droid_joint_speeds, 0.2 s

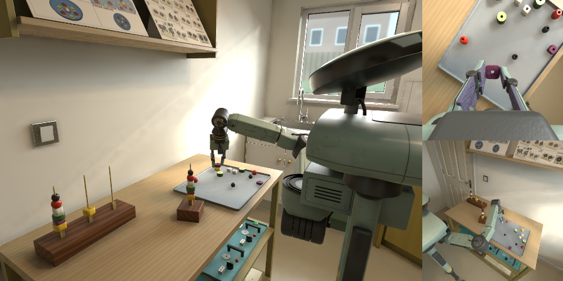R joints 84 105 -73 99 -93 97 -109, 687 -327 158, 22 -31 -93, -82 -57 0, 29. Torso joints 618. Base. Camera 131 656 574, 50 -82 -27, -85 -52 1

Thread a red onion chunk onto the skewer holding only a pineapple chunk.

[-0.34, 0.15, 0.10, 0.00, 0.17, 0.07, 0.00, 0.78, 0.001, 0.000, 0.000, 0.00]
